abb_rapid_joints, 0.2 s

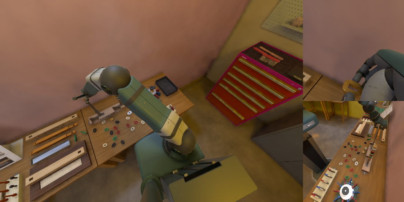R joints -40 49 87 2 35, 577 472 308, -8 38 -92, 98 21 0, 12, tips 17 27 107, 18 64 108, 6 44 68. Torso joints 780. Base. Camera 5 151 978, 51 -18 -84, -33 -94 0
MoveAbsJ [-39.7,48.7,86.8,1.7,35.4], vmax, fine, tool0;
g_MoveTo 11.7;
Set_thumb [17.2,27.1,106.6];
Set_index [17.7,63.9,107.8];
Set_middle [6.3,43.7,68.5];
Set_torso [780.0];
Set_base [0.0,0.0,0.0];

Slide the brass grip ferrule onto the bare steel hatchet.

MoveAbsJ [-39.9,48.9,86.9,1.5,35.5], vmax, fine, tool0;
g_MoveTo 8.8;
Set_thumb [17.4,28.5,105.9];
Set_index [18.1,60.1,106.6];
Set_middle [6.3,43.7,68.8];
Set_base [0.1,0.0,0.0];
